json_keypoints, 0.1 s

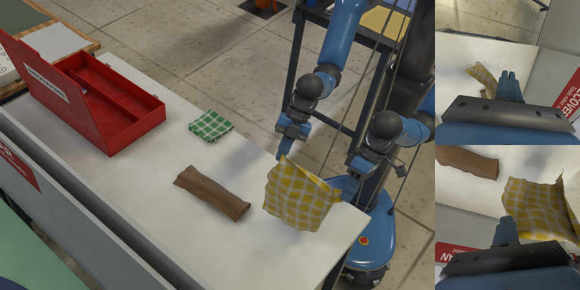R 636 -66 303, 49 5 -87, -45 87 -21, 2. L 635 159 311, 50 0 -87, 87 0 50, 3. Base. Camera 1457 400 1305, -52 -46 -72, -68 74 3
{"right": {"points": [576.9, -71.9, 407.4, 641.2, -75.3, 305.6, 631.3, -56.2, 301.0]}, "left": {"points": [575.4, 158.4, 415.1, 644.9, 159.0, 316.7, 625.3, 158.9, 305.4]}, "base": [0.0, 0.0, 0.000]}

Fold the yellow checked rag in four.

{"right": {"points": [576.6, -72.1, 407.4, 641.0, -75.8, 305.6, 630.9, -56.3, 301.0]}, "left": {"points": [575.7, 158.8, 414.8, 646.4, 158.3, 317.0, 624.4, 159.7, 304.3]}, "base": [-0.2, 0.1, 0.000]}
